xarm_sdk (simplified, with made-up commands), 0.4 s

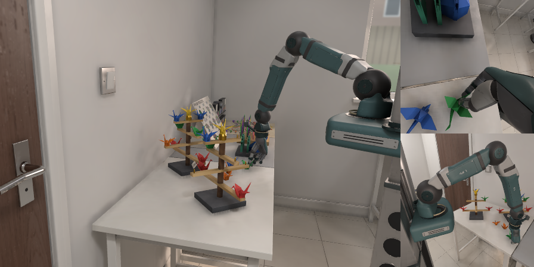R 538 -66 28, 25 55 -80, -33 -73 -60, 0, tips 15 37 124, 16 55 126, 6 44 74. Base. Camera -158 1197 506, 61 -76 -23, -77 -64 3
arm.set_servo_cartesian([538.3, -66.3, 28.1, -143.0, 0.2, -24.5])
arm.set_gripper_position(0)
arm.move_thumb(15.2, 36.5, 124.5)
arm.move_index(16.1, 55.3, 126.5)
arm.move_middle(6.1, 43.5, 73.9)
base.move(0.0, 0.0, 0.0)

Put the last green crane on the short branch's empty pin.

arm.set_servo_cartesian([537.6, -65.6, 34.0, -143.0, 0.2, -24.5])
arm.move_thumb(16.0, 41.3, 123.7)
arm.move_index(16.9, 49.0, 124.8)
arm.move_middle(6.1, 43.5, 70.9)
